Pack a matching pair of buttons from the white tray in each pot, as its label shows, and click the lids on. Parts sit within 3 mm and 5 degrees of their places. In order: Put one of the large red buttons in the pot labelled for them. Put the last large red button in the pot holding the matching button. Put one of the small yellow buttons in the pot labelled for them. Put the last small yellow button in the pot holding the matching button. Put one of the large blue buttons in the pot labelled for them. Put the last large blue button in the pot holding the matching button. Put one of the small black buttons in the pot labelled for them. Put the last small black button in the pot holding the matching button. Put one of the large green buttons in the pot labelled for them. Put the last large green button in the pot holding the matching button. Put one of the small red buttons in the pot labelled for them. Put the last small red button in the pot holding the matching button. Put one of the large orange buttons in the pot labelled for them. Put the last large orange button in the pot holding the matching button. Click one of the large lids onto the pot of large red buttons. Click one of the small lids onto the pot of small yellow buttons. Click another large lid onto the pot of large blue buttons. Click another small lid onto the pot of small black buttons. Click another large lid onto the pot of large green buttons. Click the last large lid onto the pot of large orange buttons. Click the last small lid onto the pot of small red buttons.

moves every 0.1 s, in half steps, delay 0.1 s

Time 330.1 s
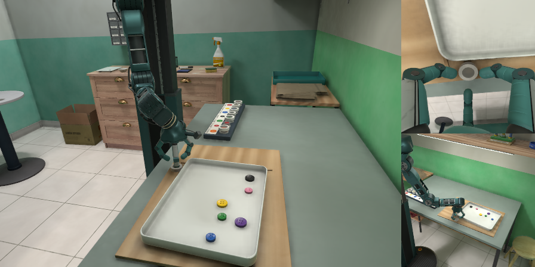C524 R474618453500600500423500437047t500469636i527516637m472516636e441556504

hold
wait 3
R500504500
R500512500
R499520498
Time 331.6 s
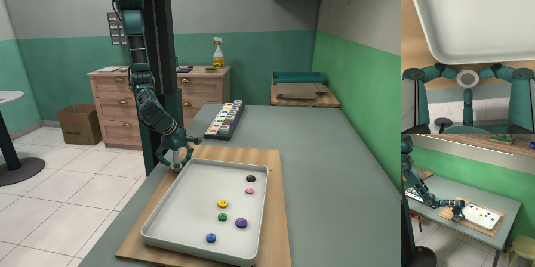C524 R474623452500600500423500437047t500469636i527516637m472516636e441556504

Ri496497500m504498500
Rt500505500i495497500m504498500
Rm504498500
Rt500499500i499499499m501500500
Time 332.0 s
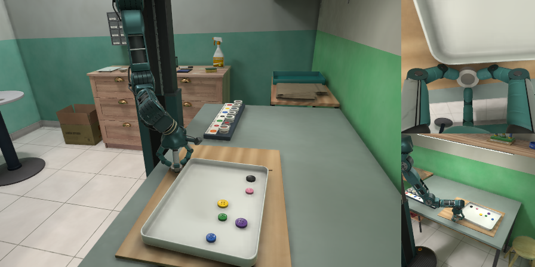C524 R474623452500600500423500437037t500473636i523513637m476514637e441556504

Rt500501498i496498497m504498497
Rt500502498i495497496m505497497
Rt500503499
Rt500504499i494497498m506497498
Ri493496497m507496497
Rt500505498
Ri492495496m508495496
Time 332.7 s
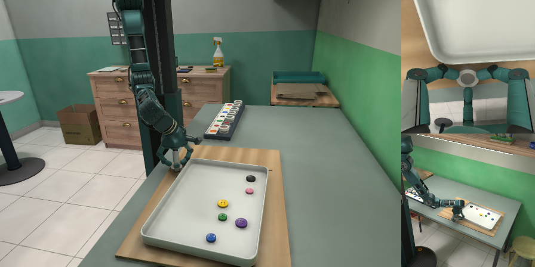C524 R474623452500600500423500437036t500473636i522513636m477513636e441556504

Rt500506497i491495495m509495495
R500498500
R500492500
R500482500
R501464504
R504440507
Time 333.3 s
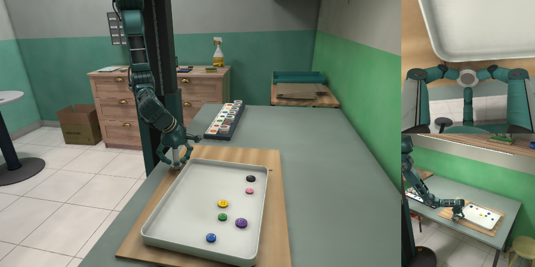C524 R474620453500600500423500437036t500473636i522513636m477513636e441556504

R517438525
R535454559
R549474584
R557490593
